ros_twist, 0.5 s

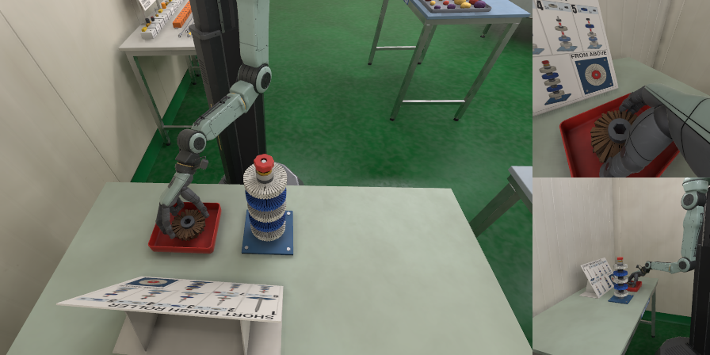R 329 -464 42, 50 -1 -86, -2 -100 0, 101, tips 19 -4 149, 31 116 150, 9 117 150, -13 51 67. Base. Camera 867 -500 783, -55 36 -75, 58 81 -4

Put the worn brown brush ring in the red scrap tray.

twist: {linear: {x: 0.000, y: 0.000, z: -0.021}, angular: {x: 0.00, y: 0.00, z: 0.00}}
gripper: {position: 0.110}
thumb: {thumb_x: 0.000, thumb_y: -0.038, thumb_z: -0.005}
index: {index_x: 0.001, index_y: 0.024, index_z: -0.002}
middle: {middle_x: 0.000, middle_y: 0.025, middle_z: 0.000}
ring: {ring_x: 0.000, ring_y: 0.000, ring_z: 0.000}
cmd_vel: {linear: {x: 0.000, y: 0.000}, angular: {z: 0.000}}
